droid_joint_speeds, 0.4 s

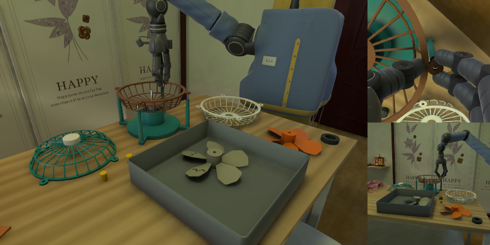R joints 146 48 -133 122 -77 32 -51, 607 -344 150, -4 -2 -100, -92 -39 5, 10, tips 0 -16 175, 15 17 177, -15 16 177. Torso joints 458. Base. Camera 1295 236 384, -75 -51 -43, -56 83 -1

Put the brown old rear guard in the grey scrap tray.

[0.05, 0.01, 0.03, -0.02, -0.05, 0.04, -0.03, 1.00, 0.000, 0.000, 0.000, 0.000, 0.000, 0.000, 0.000, 0.000, 0.000, 0.000, 0.000, 0.000, 0.000]
